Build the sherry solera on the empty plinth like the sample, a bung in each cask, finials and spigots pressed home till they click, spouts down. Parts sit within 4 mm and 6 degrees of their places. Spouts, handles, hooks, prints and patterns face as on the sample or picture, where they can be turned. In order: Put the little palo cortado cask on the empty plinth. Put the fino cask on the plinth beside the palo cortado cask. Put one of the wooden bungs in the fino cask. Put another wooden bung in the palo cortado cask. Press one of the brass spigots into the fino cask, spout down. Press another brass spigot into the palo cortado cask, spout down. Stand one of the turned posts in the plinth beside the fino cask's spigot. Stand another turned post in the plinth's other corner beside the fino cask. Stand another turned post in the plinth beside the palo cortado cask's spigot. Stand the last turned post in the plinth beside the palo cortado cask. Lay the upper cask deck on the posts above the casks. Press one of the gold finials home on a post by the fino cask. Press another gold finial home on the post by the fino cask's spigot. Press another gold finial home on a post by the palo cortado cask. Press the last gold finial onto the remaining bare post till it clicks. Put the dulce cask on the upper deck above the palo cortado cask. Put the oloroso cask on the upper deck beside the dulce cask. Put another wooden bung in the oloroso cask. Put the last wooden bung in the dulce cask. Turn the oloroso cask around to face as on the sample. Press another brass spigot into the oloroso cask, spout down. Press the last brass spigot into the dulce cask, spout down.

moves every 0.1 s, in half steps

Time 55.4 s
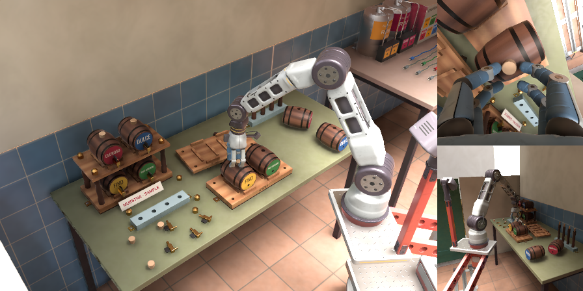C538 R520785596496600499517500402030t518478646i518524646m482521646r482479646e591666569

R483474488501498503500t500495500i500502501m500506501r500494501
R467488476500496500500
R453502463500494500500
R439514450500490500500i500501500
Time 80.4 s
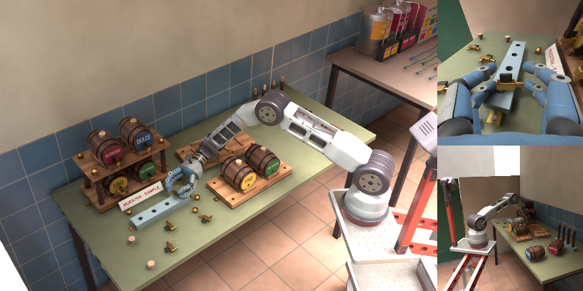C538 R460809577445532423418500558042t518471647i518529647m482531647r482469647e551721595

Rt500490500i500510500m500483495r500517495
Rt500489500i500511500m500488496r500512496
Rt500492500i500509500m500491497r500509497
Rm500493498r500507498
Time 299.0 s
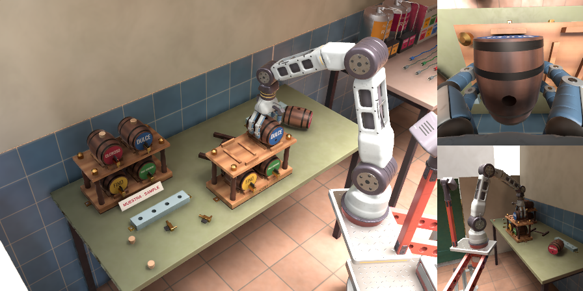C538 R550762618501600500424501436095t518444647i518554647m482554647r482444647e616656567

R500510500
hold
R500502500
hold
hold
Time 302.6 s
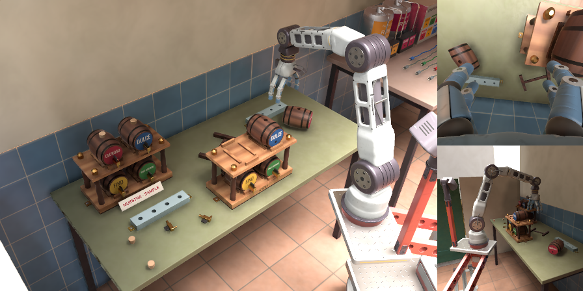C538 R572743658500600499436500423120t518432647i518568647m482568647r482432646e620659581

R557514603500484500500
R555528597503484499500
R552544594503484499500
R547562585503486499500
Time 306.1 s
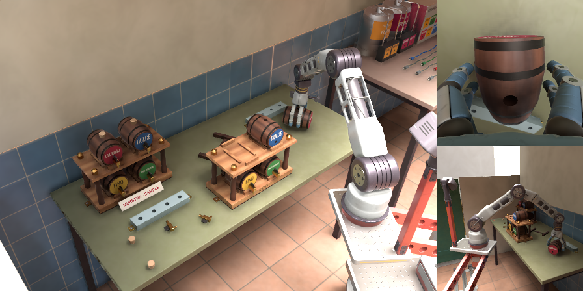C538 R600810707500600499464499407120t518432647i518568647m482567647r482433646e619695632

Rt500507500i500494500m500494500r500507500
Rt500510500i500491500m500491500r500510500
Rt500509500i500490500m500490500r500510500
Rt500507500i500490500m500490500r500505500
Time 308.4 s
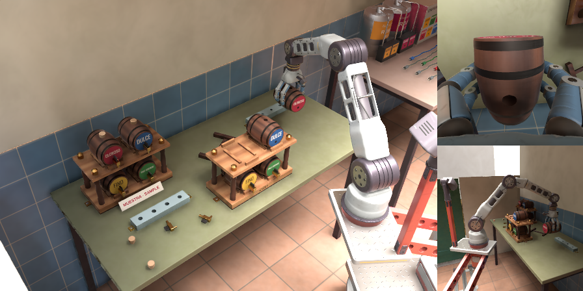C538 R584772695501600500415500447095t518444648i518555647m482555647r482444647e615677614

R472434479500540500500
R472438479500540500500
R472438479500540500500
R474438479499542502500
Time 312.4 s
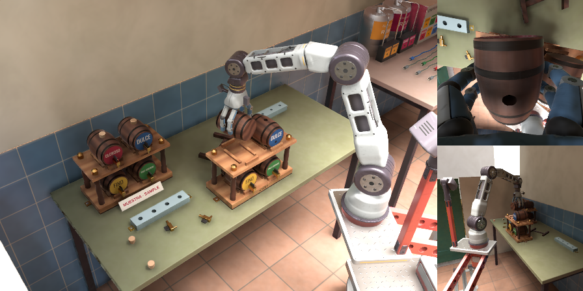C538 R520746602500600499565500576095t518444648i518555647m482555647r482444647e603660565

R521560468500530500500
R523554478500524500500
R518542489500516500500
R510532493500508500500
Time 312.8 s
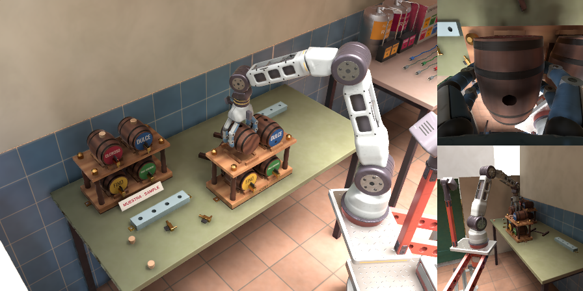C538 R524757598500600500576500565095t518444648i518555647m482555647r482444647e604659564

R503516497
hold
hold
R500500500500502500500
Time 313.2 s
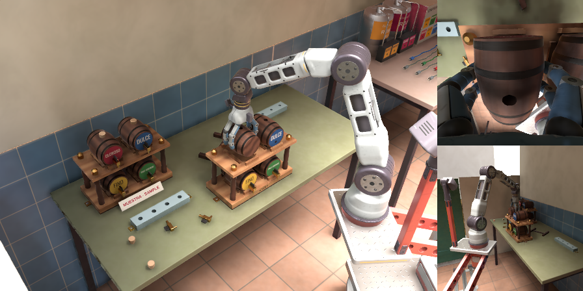C538 R524758597500600500576500565095t518444648i518555647m482555647r482444647e604659564

R501504498
R501510498
R500514500502500501500
R500518500
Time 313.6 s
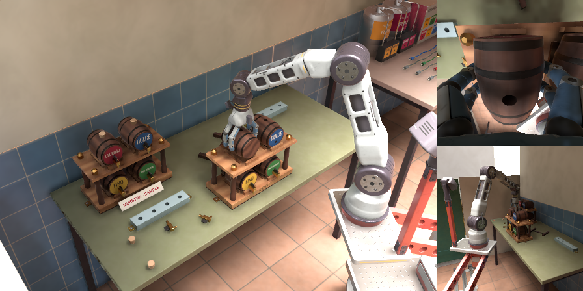C538 R524761597500600501577500564095t518444648i518555647m482555647r482444647e603659564

R500516500
R500512500
R500506500
R500504500
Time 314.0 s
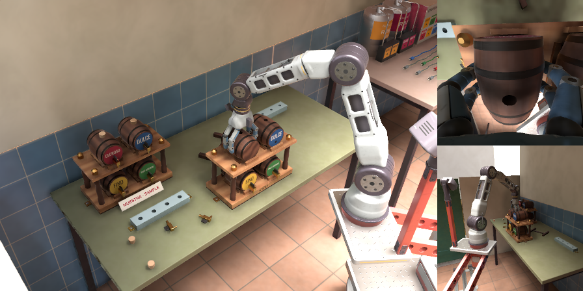C538 R524763597500600501577500564095t518444648i518555647m482555647r482444647e602660564

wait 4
R500500500t500514501i500477500m500477500r500525500
Rt500499500i500500501m500500501r500500501
Ri500501500m500501500r500499500
hold
Rt500500501i500500499m500500499r500500499
Rt500499500i500501500m500501500r500499500
Rt500495500i500504501m500504501r500496501
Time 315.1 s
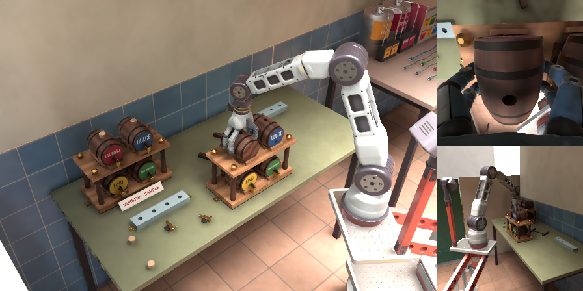C538 R524764597500600501577500564101t518441648i518558647m482558647r482441646e602660564

Rt500493499i500509500m500508500r500492500
Ri500506500m500506500r500495500
hold
hold
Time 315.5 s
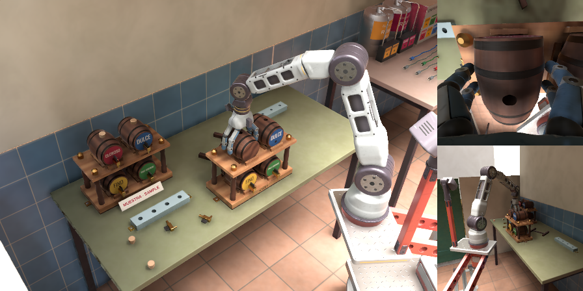C538 R524764597500600501577500564114t518434647i518565647m482565647r482435647e602660564

hold
Rt500501500
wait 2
R500488500
R500474500
R500460500
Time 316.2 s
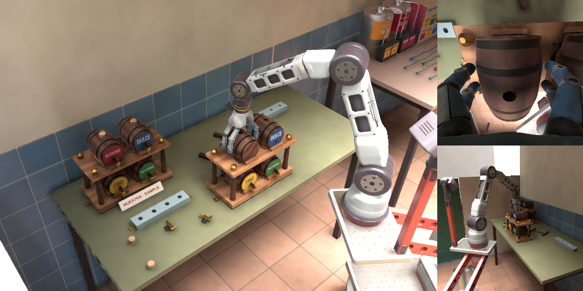C538 R524761597500600501577500564114t518435647i518565647m482565647r482435647e603659564

R500454500
R500452500
R500458500
R499474502
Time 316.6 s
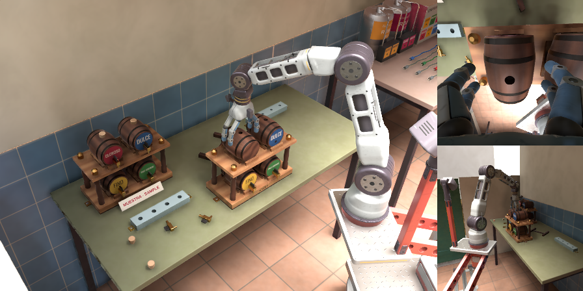C538 R524752597500600501577500564114t518435647i518565647m482565647r482435647e606658563

hold
hold
hold
R499480497500490500500t500503500i500498500m500497500r500504500
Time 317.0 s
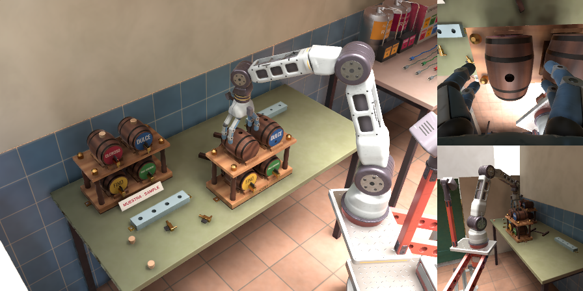C538 R524751597500600501577500564114t518435647i518565647m482565647r482435647e606658563

R497460497499480502500t500507500i500495500m500494500r500507500
R493442492499472502500t500509500i500491500m500491500r500510500
R487440485499466502500t500509500i500490500m500490500r500511500
R477448472501462503500t500507500i500490500m500489500r500511500
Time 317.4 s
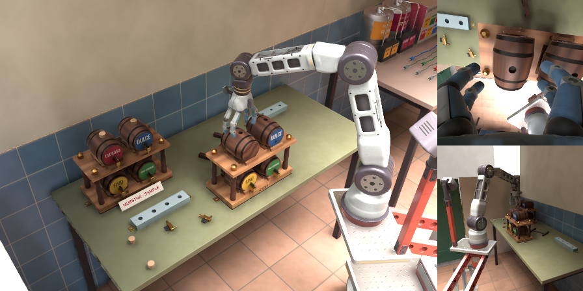C538 R523741596499600500565501576096t518445647i518556647m482556647r482445647e608657561

R471464463500460504500t500505500i500490500m500489500r500511500
R465488456500460504500t500505500i500490500m500489500r500511500
R464506453501460503500t500506500i500489500m500489500r500511500
R464520453501460503500t500507500i500489500m500489500r500512500
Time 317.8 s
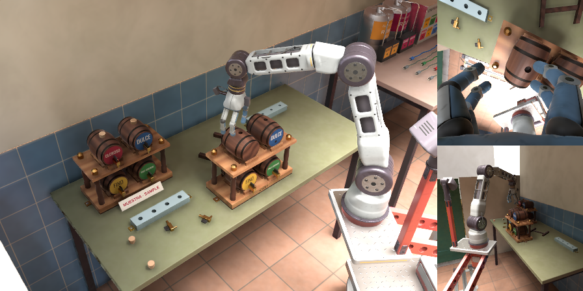C538 R516737587496600500541502591076t518452647i518544647m482543647r482459647e606658559

R467524456501460503500t500508500i500489500m500488500r500512500
R470528460500460504500t500508500i500489500m500488500r500511500
R471530463502458505500t500509500i500489500m500495500r500505500
R472530465502458505500t500509500i500494500m500495500r500504500
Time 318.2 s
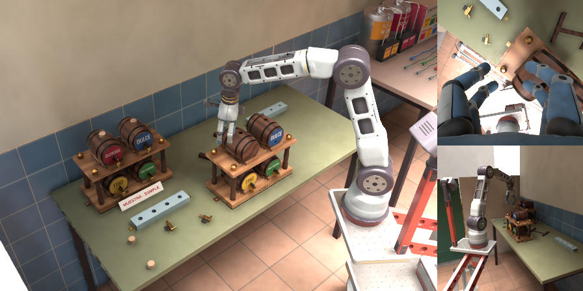C538 R510743579494600500513501599053t518462647i518531647m482530647r482471647e602659558

R473526463503460503500t500510500i500496500
R473526463503460503500t500503499i500493498m500493498r500506499
R472526465503460503500t500511497i500481494m500481494r500519495
R474528466503460503500t500503500i500501500m500501500r500499500
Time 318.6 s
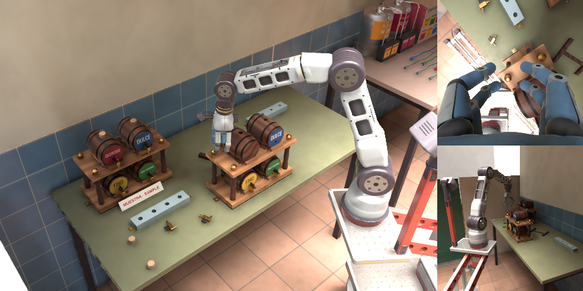C538 R504748572492600500485499599034t518471646i518521645m482522645r482478645e598660556

R474526466502460505500t500505500i500498500m500497500r500503500
R476526467502458505500t500498501i500510502m500509502r500491502
R475526469503458503500m500505501
R476526467503460503500i500505501
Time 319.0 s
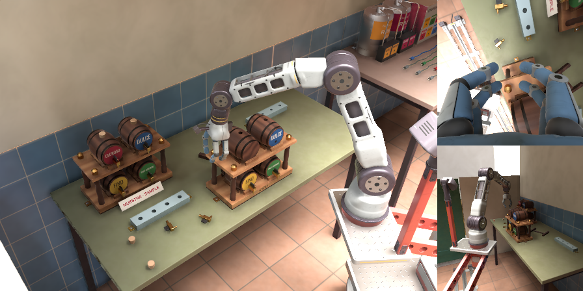C538 R499753565489599499457497590035t518474646i518525646m482524646r482476646e594662555

R475526469505460504500
R476524467505460504500
R475524469505460504500
R477524468505460504500
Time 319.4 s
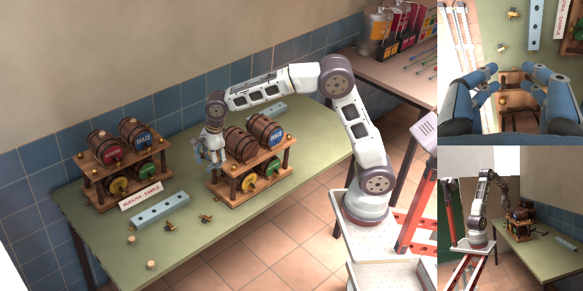C538 R494758559487599498434493575038t518473646i518527647m482526646r482474646e589664553

R476524470505460504500
R476524470505460504500
R475526469505458504500
R476524470506458505500
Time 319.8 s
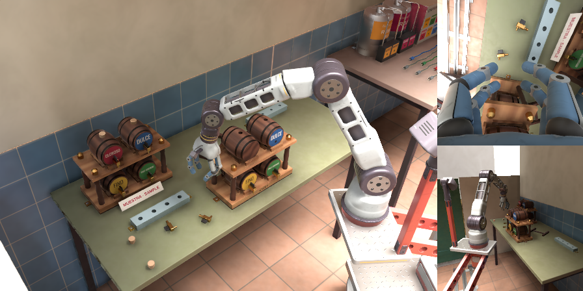C538 R489763553485599498416488553038t518473646i518527647m482526646r482474646e585667551

R476524470506460505500
R476524470506460505500
R476524470505460504500
R476524470506460505500
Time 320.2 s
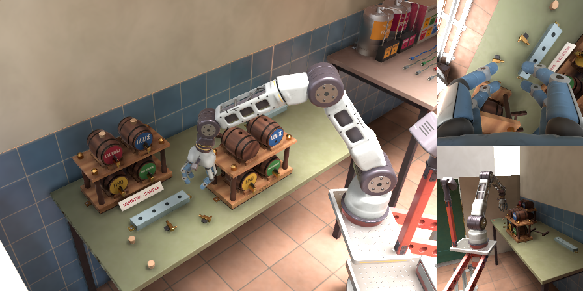C538 R484768547483598498405484526038t518473646i518527647m482526646r482474646e581669548

R476526467506460505500
R477524468506460505500
R476524470506460505500
R476524470508460506500
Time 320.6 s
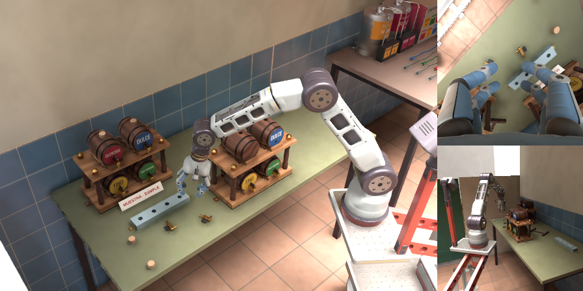C538 R479773540480598497402480498038t518473646i518527647m482526646r482474646e576673546

R475524469508460506500
R475526469509460504500
R475526469509460504500
R475526469508460506500
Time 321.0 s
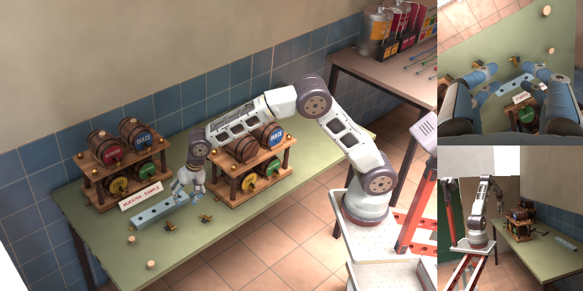C538 R474778534478598497407478469038t518473646i518527647m482526646r482474646e572677543

R476524470508460506500
R476526467509460504500
R474526466509460504500
R474526466508462506500
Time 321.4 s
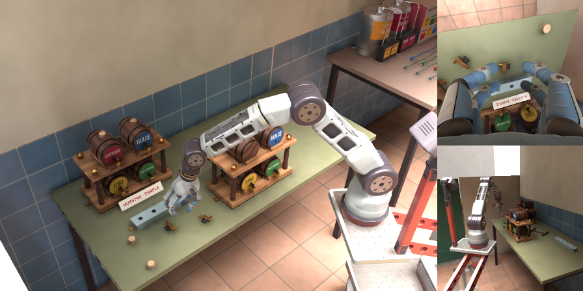C538 R468783527476597496421478443038t518473646i518527647m482526646r482474646e567681540

R476526467508462506500
R475528464511460505500
R472528465511460505500
R472528465510460507500
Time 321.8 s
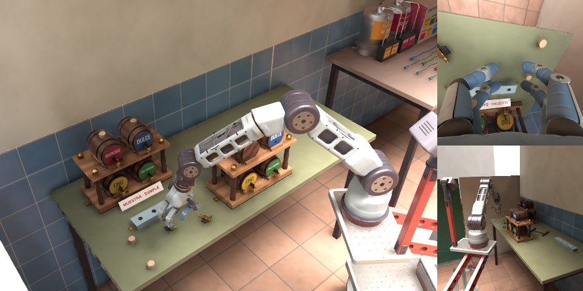C538 R463789521474596496440481422038t518473646i518527647m482526646r482474646e562686536

R473528463510462507500
R472530461511462505500
R471532463511460505500
R469532462511460505500
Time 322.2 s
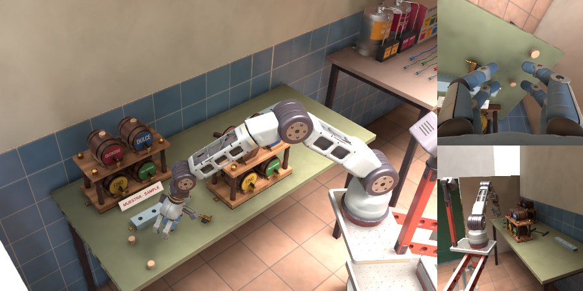C538 R457795513471596496464485408038t518473646i518527647m482526646r482474646e557693532

R468532459511462505500
R467534456511462505500
R467536456512462508500
R467534456512464508500
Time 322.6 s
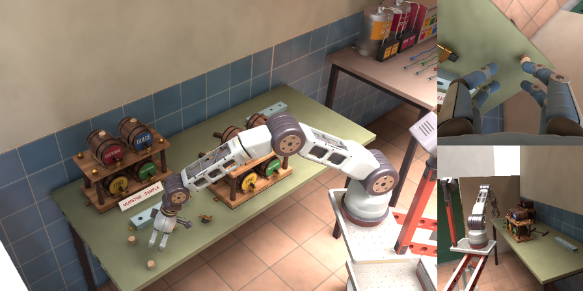C538 R450802505469595495491492401038t518473646i518527647m482526646r482474646e552702527

R468532459510466507500
R471530463509472504500
R476526467507476503500
R480520476505482502500
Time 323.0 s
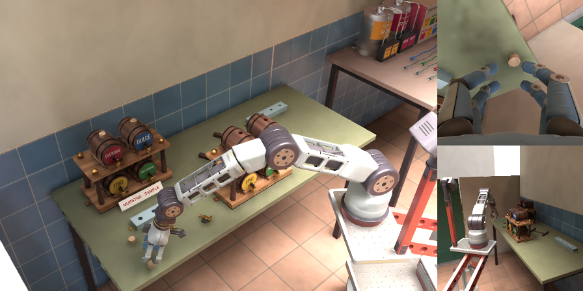C538 R444808497467594495512499401038t518473646i518527647m482526646r482474646e548711523

R485514484504488502500
R493508490
hold
hold
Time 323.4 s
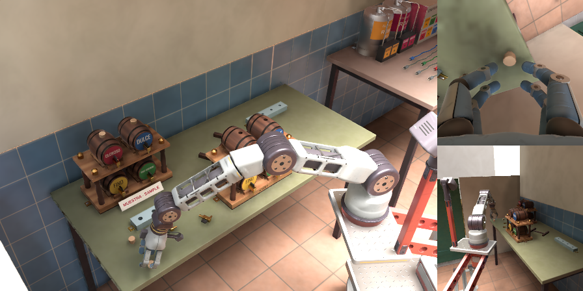C538 R442809495467594495517501401038t518473646i518527647m482526646r482474646e547714522

hold
R497506501
R497514503499500502500
R495520502
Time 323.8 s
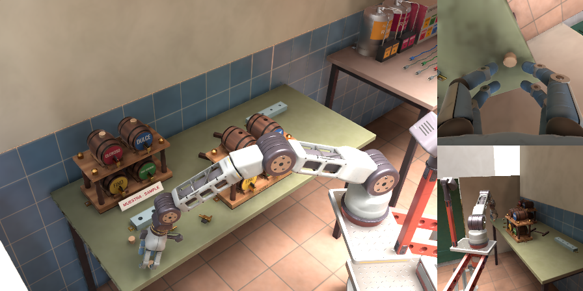C538 R442811495466594495517500401038t518473646i518527647m482526646r482474646e546715522

R496522500
R496520498
R498518499
R498512499
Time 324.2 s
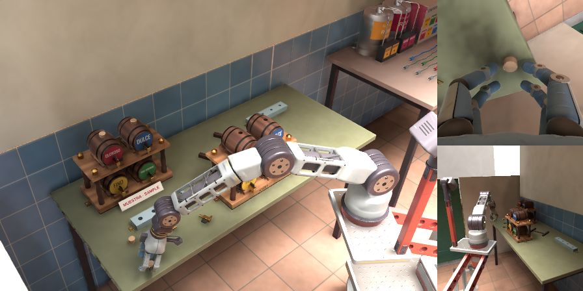C538 R441815495466594494517500401038t518473646i518527647m482526646r482474646e545718522

R498510499
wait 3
Rt500501500i500498500m500499500r500501500
Rt500504500i500495500m500495500r500504500
Rt500508500i500492500m500492500r500508500
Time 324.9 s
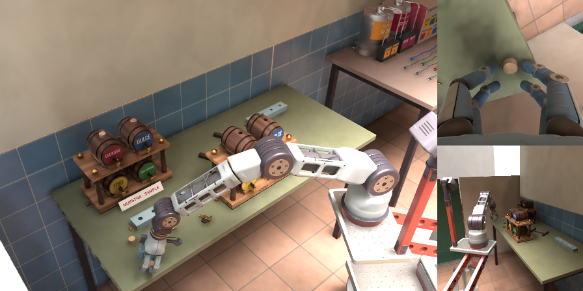C538 R441816495466594494517500401034t518475646i518525647m482525646r482475646e545719521

Rt500510500i500490500m500490500r500510500
Rt500502500i500498500m500499500r500501500
Rt500507498i500488496m500489497r500511497
Rt500517493i500473488m500475489r500524489
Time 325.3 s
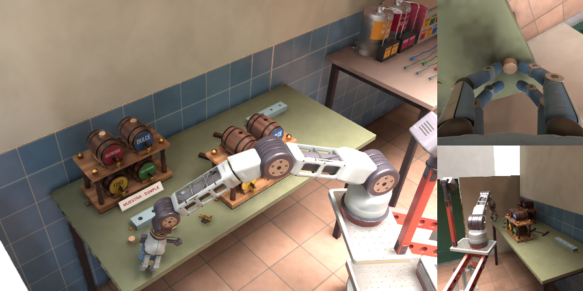C538 R441816495466594494517500401021t518481646i518518646m482517646r482483646e545718521

Rt500527486i500462478m500464479r500536479
Rt500527485i500463478
Rt500529485i500462477m500475484r500526484
Ri500461477r500525485
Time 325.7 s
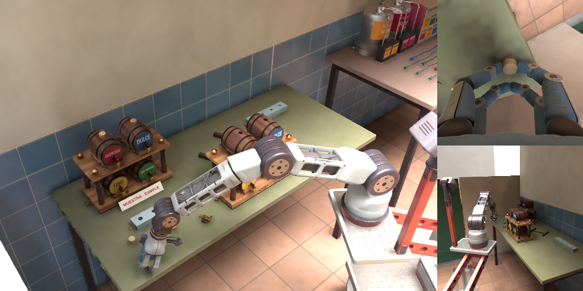C538 R441816495466594494517500401017t518483645i518517646m482505641r482495641e545719521

hold
hold
R505488509
R514476517500502500500
R526462534501506498500
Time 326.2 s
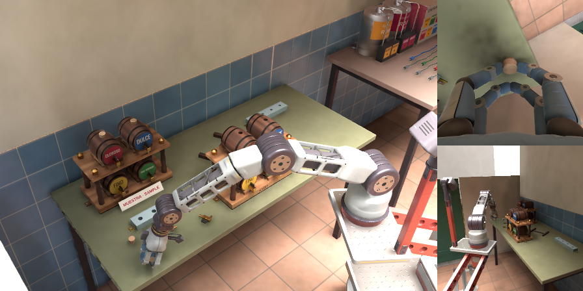C538 R443813497466594495516500401017t518483645i518517646m482505641r482495641e546716522

R536460547501508498500
R545448565499510497500
R555442573499512497500
R559436577501514498500
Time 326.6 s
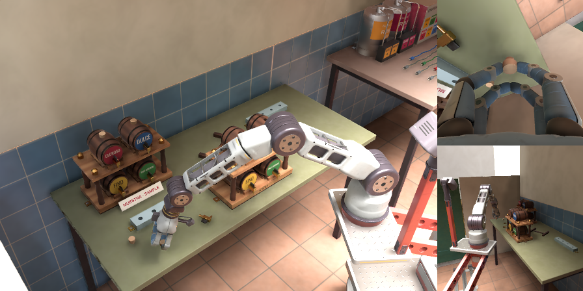C538 R453802510467594497509500400017t518483645i518517646m482505641r482495641e553700529

R560436580501516498500
R560436580501518498500
R559436582499520497500
R560436580501520498500
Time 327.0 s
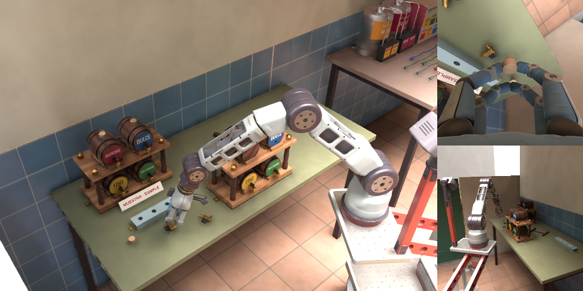C538 R465789526467595501496499400017t518483645i518517646m482505641r482495641e564684536

R560434580502520496500
R560434580502520496500
R560436580501520498500
R560436580501520498500
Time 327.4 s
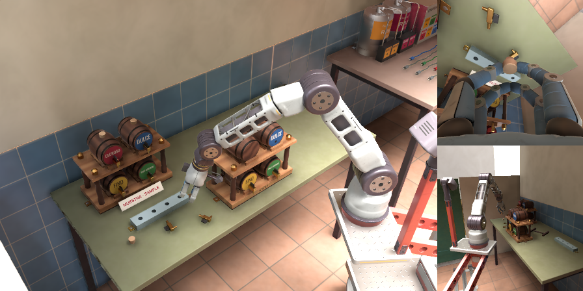C538 R478776542469595506482500402017t518483645i518517646m482505641r482495641e577672544

R560436580501520498500
R560436580501520498500
R560436580500522500500
R560436580502522501500
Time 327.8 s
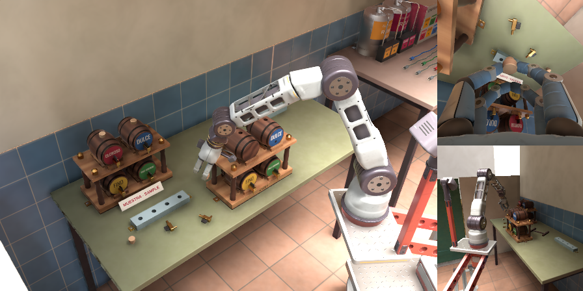C538 R490763559470595510468500405017t518483645i518517646m482505641r482495641e591663549

R559436582503520499500
R559436582503520499500
R560436580500518500500
R560436580500518500500
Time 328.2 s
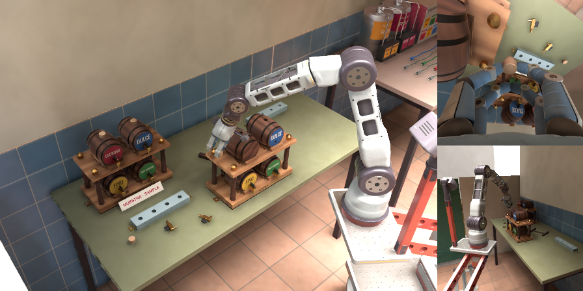C538 R502750575471595514456500410017t518483645i518517646m482505641r482495641e605657553

R560436580502518501500
R558442579502516501500
R556446574502514501500
R548460568502512501500
